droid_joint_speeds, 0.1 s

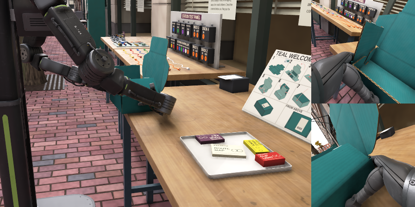R joints 29 26 -45 50 128 -67 -39, 461 -95 846, -51 78 -35, 82 56 5, 81, tips 17 -21 98, 18 100 98, 3 100 99, -11 100 97, -24 97 79. L joints -28 19 -37 113 115 48 -27, 346 94 847, 70 -51 -50, -54 -84 9, 81, tips 14 20 98, 18 -91 102, 4 -99 101, -11 -100 97, -24 -96 80. Torso joints 824. Base. Camera 156 -1387 1236, 24 93 -29, 97 -25 1

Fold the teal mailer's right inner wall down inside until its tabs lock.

[0.17, -0.13, -0.08, -0.29, -0.05, -0.27, -0.10, 0.00, -0.015, 0.002, -0.009, 0.000, 0.000, 0.000, 0.000, 0.000, 0.000, 0.000, 0.000, 0.000, 0.000, 0.000, 0.000, 0.02, -0.06, 0.01, -0.03, -0.02, 0.05, 0.00, 0.00, 0.000, 0.000, 0.000, 0.000, 0.000, 0.000, 0.000, 0.000, 0.000, 0.000, 0.000, 0.000, 0.000, 0.000, 0.000, 0.000, 0.000, 0.000, 0.00]
